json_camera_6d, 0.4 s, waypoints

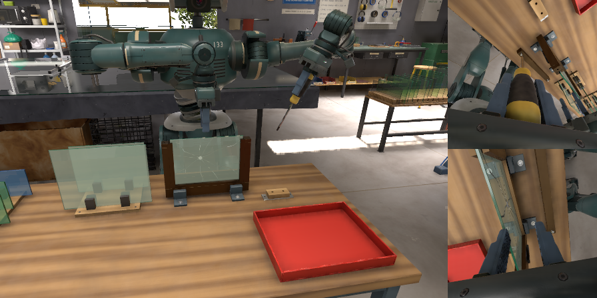R -57 -72 865, 0 91 41, -17 -40 90, 35. L 232 -178 876, -41 82 39, -61 7 -79, 29. Base. Camera 1279, 1 -91 -41
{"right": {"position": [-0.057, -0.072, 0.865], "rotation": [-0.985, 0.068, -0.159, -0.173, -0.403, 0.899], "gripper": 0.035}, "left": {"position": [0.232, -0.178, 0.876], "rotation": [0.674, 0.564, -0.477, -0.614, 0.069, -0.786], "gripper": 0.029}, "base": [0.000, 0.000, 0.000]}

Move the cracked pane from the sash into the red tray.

{"right": {"position": [-0.053, -0.070, 0.836], "rotation": [-0.985, 0.069, -0.160, -0.174, -0.407, 0.897], "gripper": 0.040}, "left": {"position": [0.232, -0.178, 0.876], "rotation": [0.674, 0.564, -0.477, -0.614, 0.069, -0.786], "gripper": 0.001}, "base": [0.000, 0.000, 0.000]}
